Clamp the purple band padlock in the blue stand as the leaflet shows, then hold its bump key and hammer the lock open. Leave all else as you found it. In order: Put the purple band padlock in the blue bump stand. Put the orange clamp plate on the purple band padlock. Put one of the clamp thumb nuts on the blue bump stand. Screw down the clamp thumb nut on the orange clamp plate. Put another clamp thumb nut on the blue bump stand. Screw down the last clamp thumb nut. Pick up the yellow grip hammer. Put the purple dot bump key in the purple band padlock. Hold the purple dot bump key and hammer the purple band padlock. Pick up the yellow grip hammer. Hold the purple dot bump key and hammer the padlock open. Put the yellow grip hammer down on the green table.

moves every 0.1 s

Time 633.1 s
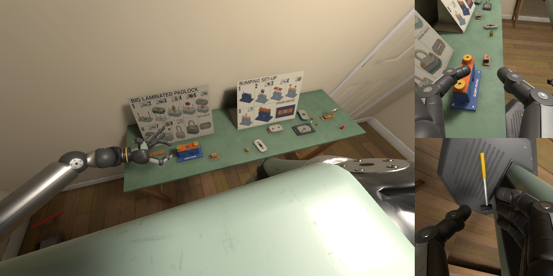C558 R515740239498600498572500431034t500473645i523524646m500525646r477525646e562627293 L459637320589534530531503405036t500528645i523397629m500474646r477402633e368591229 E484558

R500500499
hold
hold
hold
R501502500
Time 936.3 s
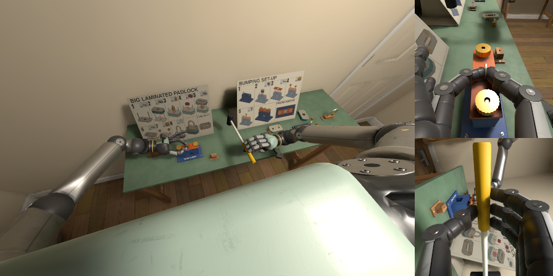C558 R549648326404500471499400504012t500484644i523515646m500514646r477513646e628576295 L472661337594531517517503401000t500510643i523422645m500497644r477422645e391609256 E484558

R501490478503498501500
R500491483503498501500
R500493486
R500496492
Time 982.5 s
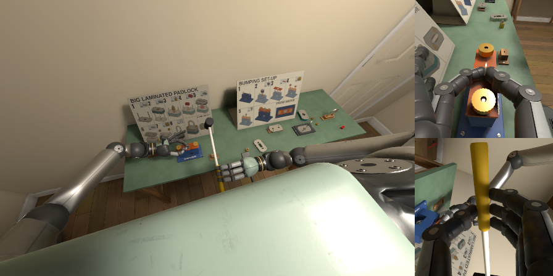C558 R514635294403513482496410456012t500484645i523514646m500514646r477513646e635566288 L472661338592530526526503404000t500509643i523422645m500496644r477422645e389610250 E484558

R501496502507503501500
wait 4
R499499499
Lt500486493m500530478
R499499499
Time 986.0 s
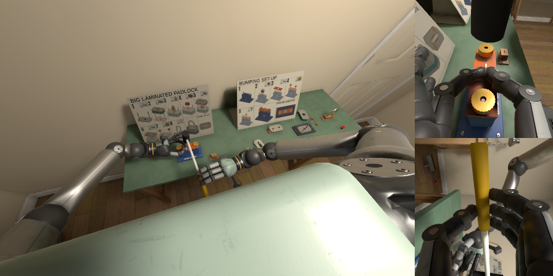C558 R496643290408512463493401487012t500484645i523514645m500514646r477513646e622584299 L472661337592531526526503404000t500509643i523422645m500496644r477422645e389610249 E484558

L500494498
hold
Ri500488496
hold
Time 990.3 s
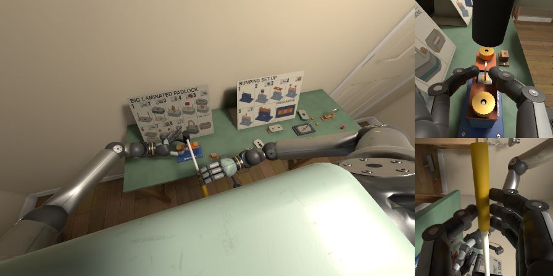C558 R496643290408512463493401487012t500484645i523514645m500514646r477513646e622584299 L472660337591531528529503404011t500515645i523398630m500486647r477401632e389611247 E484558

L500504496500495500500r500496496
hold
hold
L500500499
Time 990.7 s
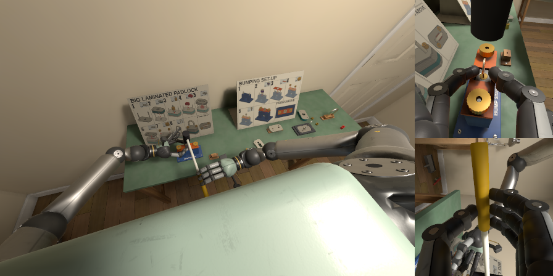C558 R496643290408512463493401487012t500484645i523514645m500514646r477513646e622584300 L472661337590531532533503406011t500515645i523398630m500486647r477401632e389612245 E484558

hold
L500499499
L500498499t500501501
hold
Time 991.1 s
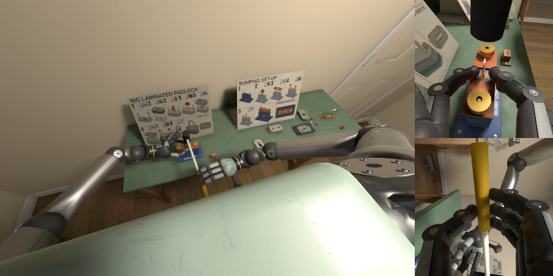C558 R496643290408512463493401487012t500484645i523514645m500514646r477513646e622584300 L472661337590531532533503406012t500516645i523398630m500486647r477401632e389612245 E484558

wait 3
L500498499
L500498500
L500498500t500499499
hold
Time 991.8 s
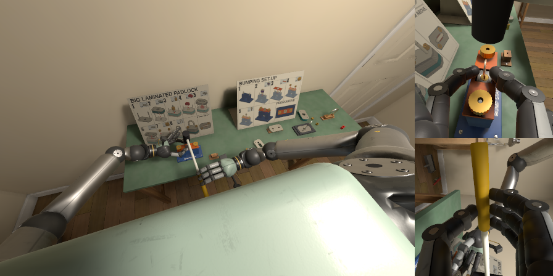C558 R496643290408512463493401487012t500484645i523514645m500514646r477513646e622584300 L472661337590531532533503406012t500516645i523398630m500486647r477401632e389612245 E484558

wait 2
Lt500497500m500504500r500496497
Lt500496500m500505500
Lt500496500m500505500
Lt500496500m500506500
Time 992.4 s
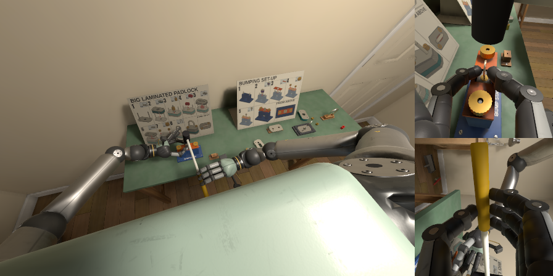C558 R496643290408512463493401487012t500484645i523514645m500514646r477513646e622584300 L472661337590531532533503406004t500513645i523398630m500490647r477398630e388612245 E484558

Lt500496500m500506500
Lt500496500
Lt500499500m500503499
Lt500497498i500501501m500507496r500502501
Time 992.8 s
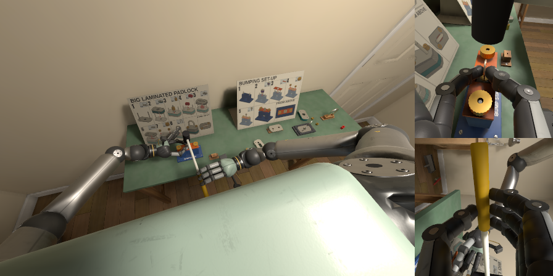C558 R496643290408512463493401487012t500484645i523514645m500514646r477513646e622584300 L472661337590531532533503406000t500510645i523398630m500493648r477397629e389612245 E484558

Lt500494497i500506505m500512494r500505504
Lt500492496m500513493r500506505
Ri500489496r500489496 Li500506505m500512494r500506505
Li500506505m500512494r500506505
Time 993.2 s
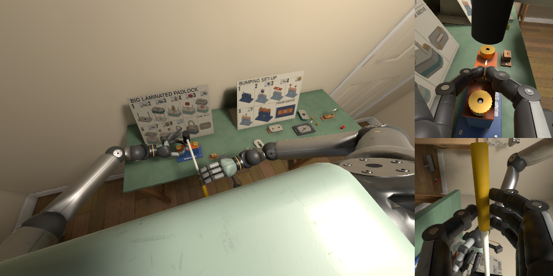C558 R496643290408512463493401487012t500484645i523514645m500514646r477513646e622584300 L472661337590531532533503406000t500510644i523403634m500495646r477403634e388612245 E484558

Lt500492497i500507505r500507505
L500500500500507500500i500507505r500507504
L500500502500520500500r500507504
L499499504500522500500i500505503m500513494r500507504
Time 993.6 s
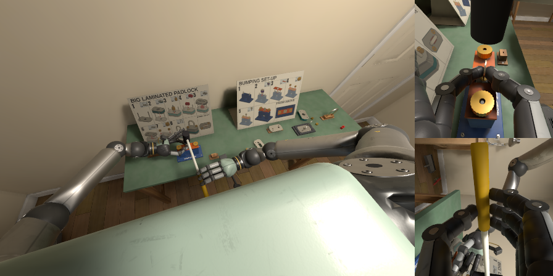C558 R496643290408512463493401487012t500484645i523514645m500514646r477513646e622584300 L473661338593530520520504402000t500509644i523411640m500494646r477412640e390609255 E484558

L499499503499512500500t500493497i500503502r500507504
Lr500507504
Li500502501m500511495r500506503
Li500501500
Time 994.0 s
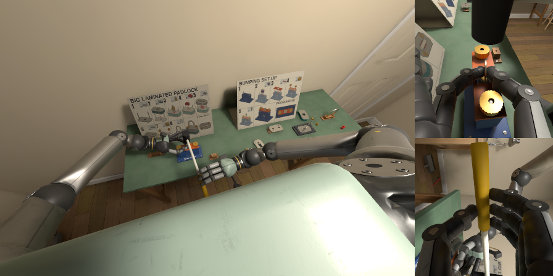C558 R496643290408511463493401487012t500484645i523514645m500514646r477513646e622584300 L472661338595530510509503400000t500510645i523414642m500495646r477420644e391605263 E484558

hold
R501495500502500500500 Lt500491496i500502501
R508472497508500503500 L500499499i500504502r500501500
R510445494516500506500
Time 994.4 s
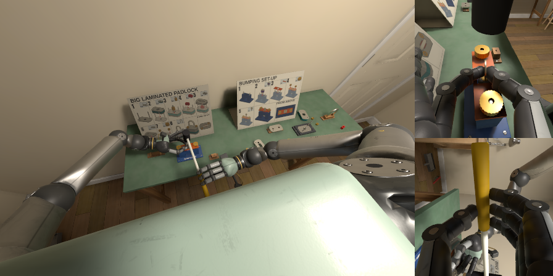C558 R497638290408512464494402483012t500484645i523515645m500514646r477513646e625580298 L472661338595530510509503400000t500510645i523416643m500495646r477422645e392605262 E484558

R491419494526500509500
R471415495528499510500 Li500503501
R476474494508499503500
R494547495485500495500
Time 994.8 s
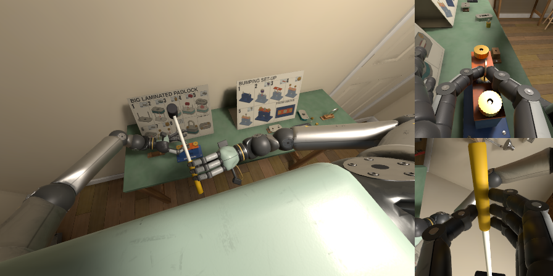C558 R491613288407513466503410456012t500484645i523513645m500514646r477514646e628572298 L472661338595531510509503400000t500510645i523421644m500495647r477422645e392605263 E484558

R511588502472501491500e481536507 Li500502501
R521596510468500490500e478537507
R525595512469500489500e475538506
R527530507490500496500
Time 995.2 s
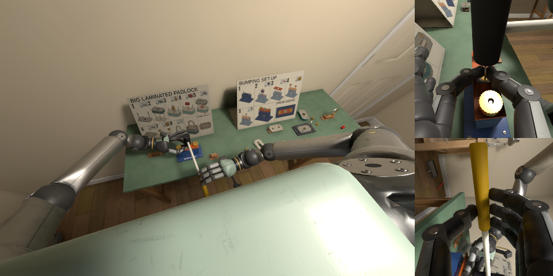C558 R497652291408510461489401499012t500484645i523512645m500514646r477516647e619588300 L472660338595531510510503400000t500510645i523422645m500495647r477422645e391605262 E484558

R530449500517500505500i500493498r500484493
R525419495526500508500
R498469491511500503500i500488496r500490496
R475522492493500498500
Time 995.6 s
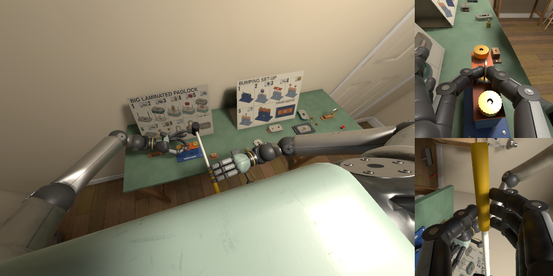C558 R505634291408513464495403478012t500484645i523514646m500514646r477513646e629573296 L472660339595531510510503401000t500510645i523423645m500495647r477422645e391605263 E484558

R477528497491500498500
R490510500497500499500
hold
R501499496
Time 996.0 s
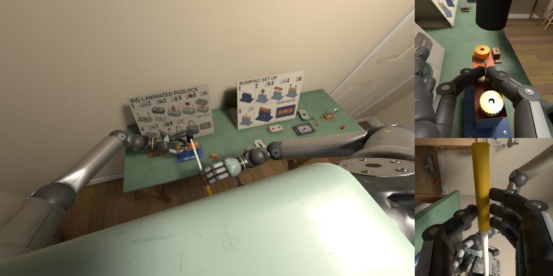C558 R500641289408511463493401487012t500484645i523514646m500514646r477513646e625580298 L472660338595530510509503400000t500510645i523423645m500495646r477422645e392605262 E484558

hold
hold
R499499501
hold
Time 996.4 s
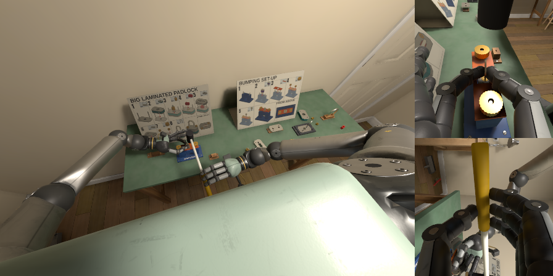C558 R500641289408511463493401487012t500484645i523514646m500514646r477513646e625580298 L472660338595530510509503400000t500510645i523423645m500495647r477422645e391605263 E484558

R500500499
hold
R500499499
hold
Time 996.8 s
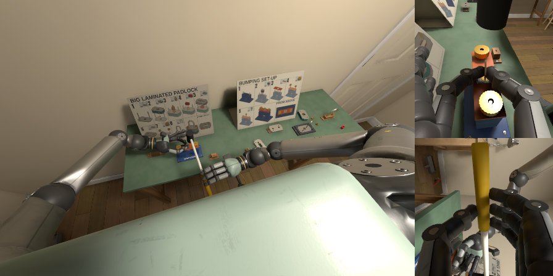C558 R500641290408511463493401487012t500484645i523514646m500514646r477513646e625581298 L472660338595531510509503400000t500510645i523423645m500495647r477422645e391605263 E484558

R500484498505500502500
R499461496513500505500
R487436495522499508500
R470414495529499510500e506475504
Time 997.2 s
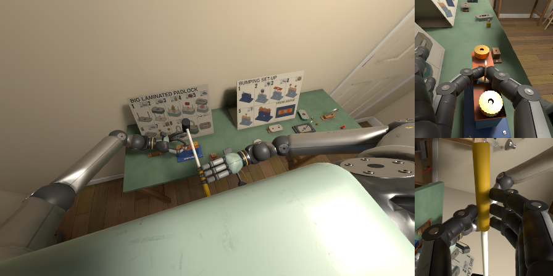C558 R496621289407512465501407464012t500484645i523515646m500514646r477513646e628574296 L472660338595531510510503400000t500510645i523423645m500495647r477422645e391605263 E484558

R471450494517500506500
R488525493493500498500
R506577500475500492500i500490496r500487495
R518595508469500490500
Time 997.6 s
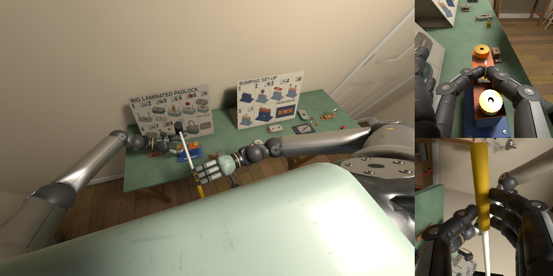C558 R493634288408511463497403478012t500484645i523514646m500514646r477513646e625579299 L472661338595530510509503400000t500510645i523423645m500495647r477422645e392605263 E484558

R523598513468500489500e474540506
R526561510480500493500e487519503
R528477503508500502500e522470492
R530419496526501507500i500495498m500487495r500481492e545433479
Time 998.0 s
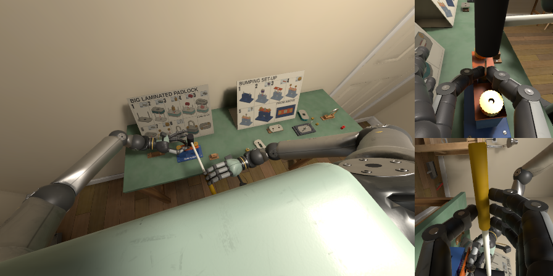C558 R505643291408510462494401489012t500484645i523515646m500514646r477512646e623583298 L472661338595530510509502400000t500510645i523423645m500495647r477422645e392605262 E484558

R509443492i500490496r500487494
R481503491499500500500i500488495r500490496
R474528494491499498500
R486515499
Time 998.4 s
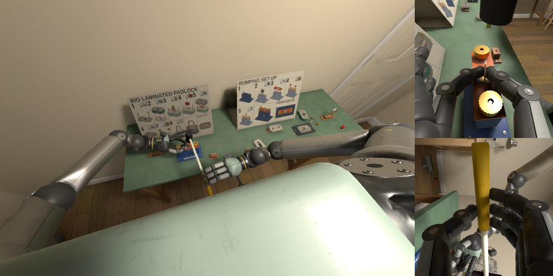C558 R500641289408510462495401486011t500484645i523514646m500514646r477513646e625580298 L472660338595530510509503400000t500510645i523423645m500495647r477422645e392605263 E484558

R497503499499500499500
Lm500510496
R501498497501500500500
R500482498507501501500
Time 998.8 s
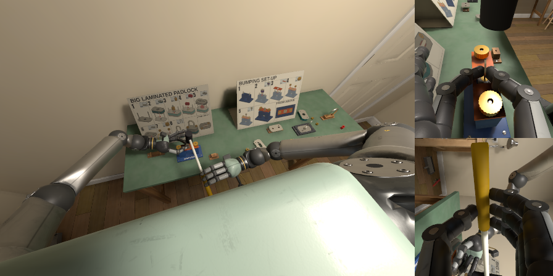C558 R500640289408511462494401486012t500484645i523514646m500514646r477513646e624580298 L472660338595531510510503400000t500510645i523423645m500495647r477422645e391605263 E484558

R499459497514502503500
R488435495522502506500
R473420495527501509500
R476460494514500505500
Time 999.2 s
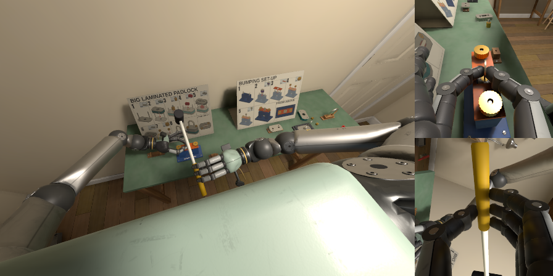C558 R492613288406513468502410456011t500484645i523514645m500514646r477513646e630570296 L472660338595531510510503400000t500510645i523423645m500495647r477422645e391605263 E484558

R492532494490500497500
R506579501474500492500i500490497r500487494e481535510
R516595509469500490500e476538510
R520599514468500489500
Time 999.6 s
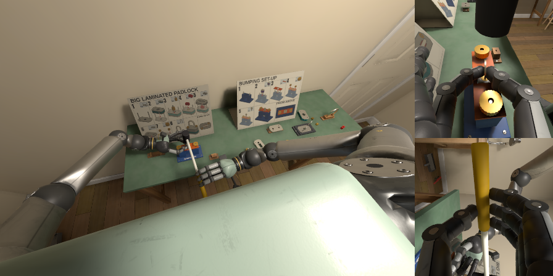C558 R496647289408512463490401492011t500484645i523515646m500514646r477513646e623583299 L472661338595531510509503400000t500510645i523423645m500495647r477422645e392605263 E484558

R523555509482500493500
R525474501509500502500
R526418494526501507500i500497499r500480493
R509443492518501505500i500491496r500487495
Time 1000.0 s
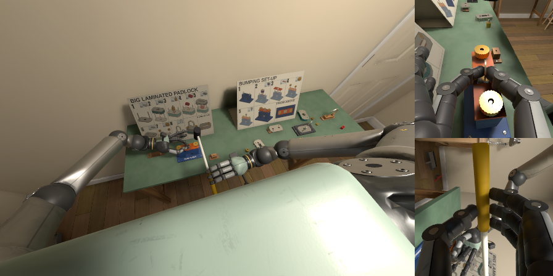C558 R506635290407514466493402480011t500484645i523514646m500514646r477513646e629575295 L472661338595531510509503400000t500510645i523423645m500495647r477422645e391605263 E484558

R483501491500500500500i500488495r500490496
R476525495492499498500
Lm500512494
R498502499
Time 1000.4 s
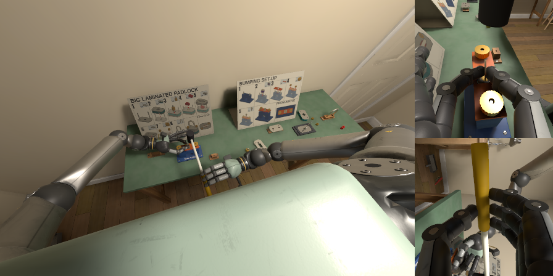C558 R500641289408513464491401486011t500484645i523514646m500514646r477513646e626580297 L473661338595530510509502400000t500510645i523423645m500495647r477422645e392605262 E484558

hold
hold
hold
L501500497500490500500
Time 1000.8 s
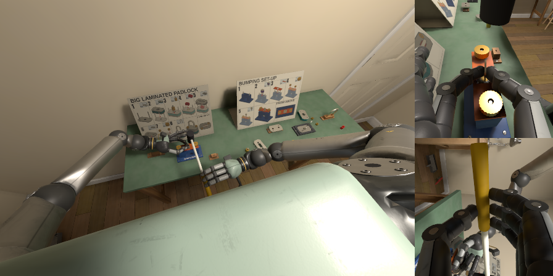C558 R500641288408513464491401486011t500484645i523514646m500514646r477513646e625580297 L472661338595531511511503401000t500510645i523423645m500495647r477422645e391605263 E484558

L501500495500481500500
R499499498 L499497494501485500500m500510496
L499496496501494500500
L500496500
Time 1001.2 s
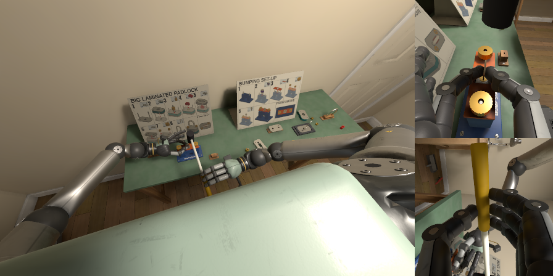C558 R500641289408513464491401486011t500484645i523514646m500514646r477513646e626580298 L472660338591531528528503404000t500509644i523423645m500494647r477422645e389611249 E484558

L500496500m500512494
hold
hold
hold
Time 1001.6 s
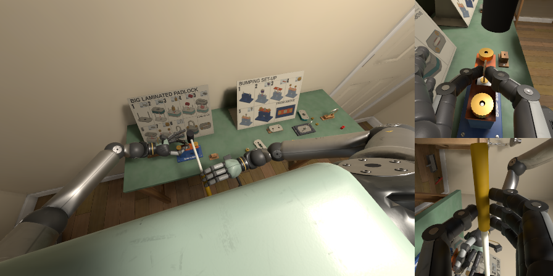C558 R500641289408513464491401486011t500484645i523514646m500514646r477513646e626580297 L472659337591531528528503404000t500509644i523423645m500494647r477422645e389611248 E484558

hold
hold
Lt500494497m500509496
Lt500495498i500499499m500507497r500499500
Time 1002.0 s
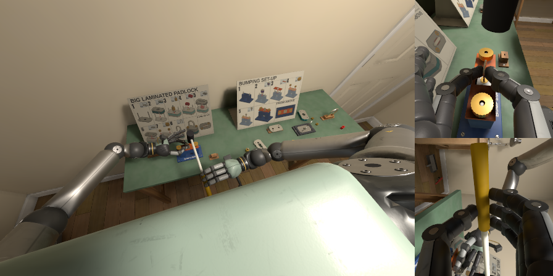C558 R500641289408513464491401486011t500484645i523514646m500514646r477513646e625580297 L472659337591531528528503404000t500509644i523423645m500494647r477422645e389611248 E484558

Lt500496498i500497499r500497499
Li500495498m500506497r500496498
Lt500497498i500494497r500495498
Lt500497499i500495497m500505498r500494497
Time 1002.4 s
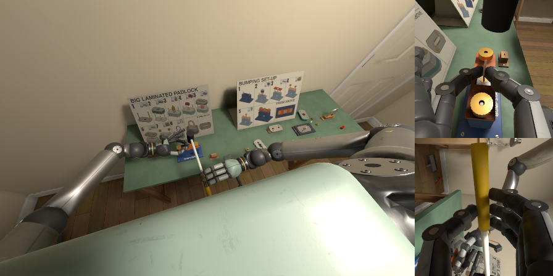C558 R500641289408513464491401486011t500484645i523514646m500514646r477513646e625580297 L472659337591531528528503404000t500509644i523417643m500494647r477417643e389611248 E484558

Li500495497r500495497
Re502506493 L500499499i500496497r500496497
Re503510487 Li500496498r500496498
Re503511486 Lt500497499i500497498
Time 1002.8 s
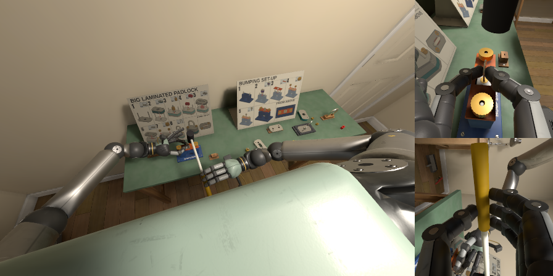C558 R500641289408513464491401486011t500484645i523514646m500514646r477513646e626582294 L472659337591531528528503404000t500509644i523412640m500494647r477411639e389611248 E484558

Re502510487
Re501511487 Li500499499r500499499
Re501511487
Re500512486 Li500499499
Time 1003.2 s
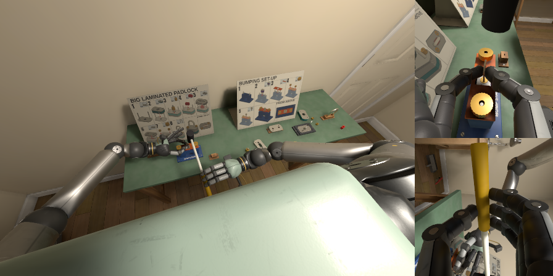C558 R500641289408513464491401486011t500484645i523514646m500514646r477513646e627586289 L472659337591531528528503404000t500510644i523411639m500494647r477410639e389611248 E484558

Re499513485
Re499514484
Re498515484
Re496516483
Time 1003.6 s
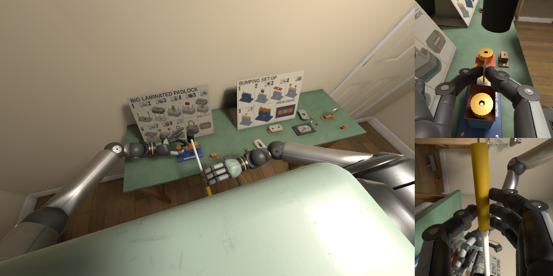C558 R500641289408513464491401486011t500484645i523514646m500514646r477513646e627592282 L472659337591531528528503404000t500510644i523410638m500494647r477410638e389611248 E484558

Re495517482
Re494518481
R500500499e492519481
Re490519480
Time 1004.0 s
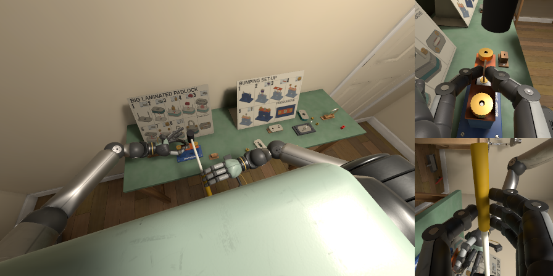C558 R500641289408513464491401486011t500484645i523514646m500514646r477513646e624599273 L472659338591531528528503404000t500510644i523410638m500494647r477410638e389611248 E484558

Re487521479
Re486522479
Re483522480
Re481522480
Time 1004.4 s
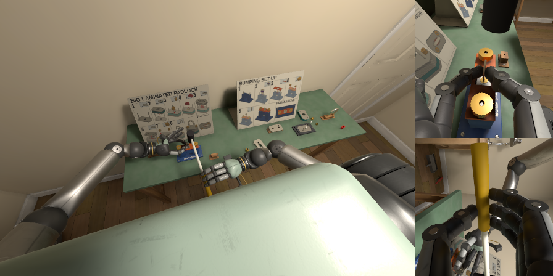C558 R500641289408513464492401486011t500484645i523514646m500514646r477513646e619609264 L472659338591531528528503404000t500510644i523410638m500494647r477410638e389611248 E484558

R499497499502500500500e480521481
R493475497507499501500e488513488
R487452496514498502500e496503498
R489457496513499502500
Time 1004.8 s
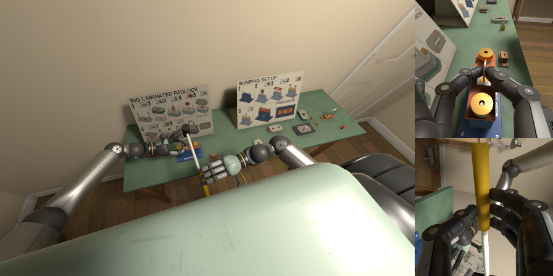C558 R497628288408516465493404473011t500484645i523514646m500514646r477513646e613614258 L472659338591531528528503404000t500510644i523410638m500494647r477410638e389611248 E484558

R494474498508500502500
R498486500505500502500
R499487501504500503500
R499487500504500503500
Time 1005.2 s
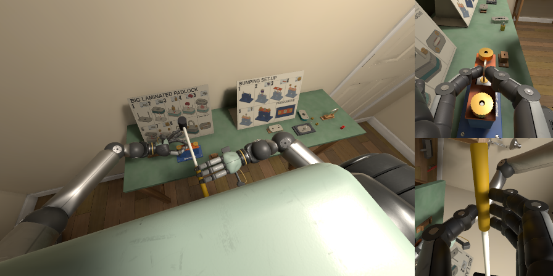C558 R495622289407516466496406467011t500484645i523514646m500514646r477513646e614614259 L472659338591531528528503404000t500510644i523410638m500494647r477410638e389611248 E484558

R498486499505500502500
R498487499505500501500
R499487500504500502500
R499487500504500502500
